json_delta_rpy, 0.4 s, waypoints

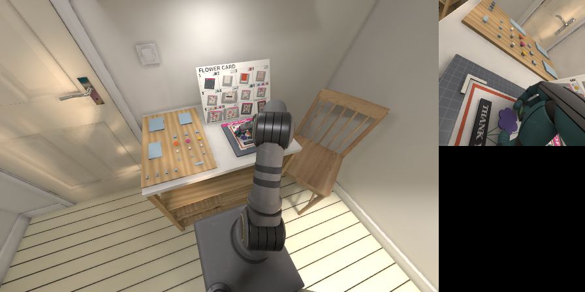R 477 -151 15, 0 0 -100, 49 87 0, 24, tips 13 14 91, 13 64 92, 6 37 61. Base. Head -18 50. Camera 13 134 579, 61 -20 -77, -31 -95 0

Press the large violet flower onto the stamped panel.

{"arm": {"position": {"x": -4.9, "y": -11.0, "z": 6.6}, "rotation": {"roll": -2.3, "pitch": 1.3, "yaw": 0.0}, "grip": 0.30, "thumb": {"thumb_x": 0.4, "thumb_y": 0.0, "thumb_z": -0.1}, "index": {"index_x": -0.1, "index_y": -0.3, "index_z": -0.1}, "middle": {"middle_x": 0.0, "middle_y": 0.1, "middle_z": -0.2}}, "head": {"pan": 0.1, "tilt": 0.0}}
